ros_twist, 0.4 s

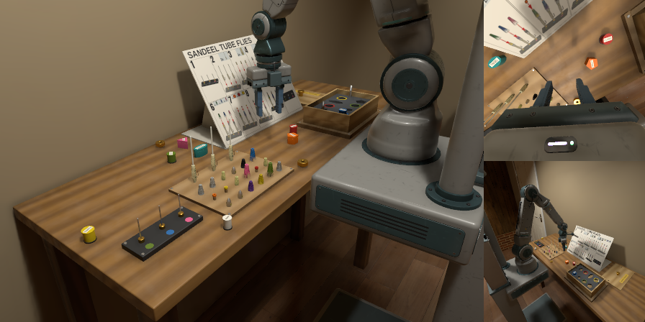R 420 -15 118, -1 0 -100, -54 -84 1, 46. Base. Camera -131 835 480, 54 -71 -46, -80 -60 -3

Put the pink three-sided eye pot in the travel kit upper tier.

twist: {linear: {x: 0.145, y: 0.179, z: -0.035}, angular: {x: -0.12, y: -0.17, z: -0.48}}
gripper: {position: 0.046}
cmd_vel: {linear: {x: 0.000, y: 0.000}, angular: {z: 0.000}}
